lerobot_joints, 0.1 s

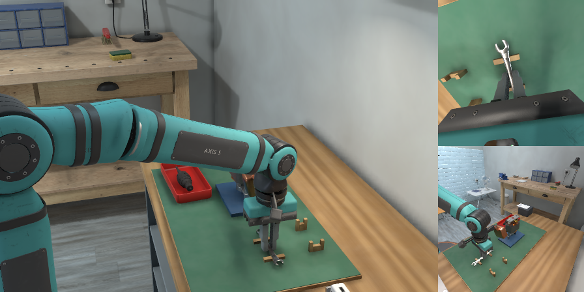R joints -23 -3 117 0 66 -68, 552 206 30, 0 0 -100, -100 -2 0, 10. Camera 218 -686 728, 21 88 -43, 97 -24 -1
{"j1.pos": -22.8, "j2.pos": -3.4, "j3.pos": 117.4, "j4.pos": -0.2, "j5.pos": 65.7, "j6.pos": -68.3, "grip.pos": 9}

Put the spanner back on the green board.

{"j1.pos": -22.9, "j2.pos": -3.4, "j3.pos": 117.4, "j4.pos": -0.2, "j5.pos": 65.7, "j6.pos": -68.3, "grip.pos": 25}
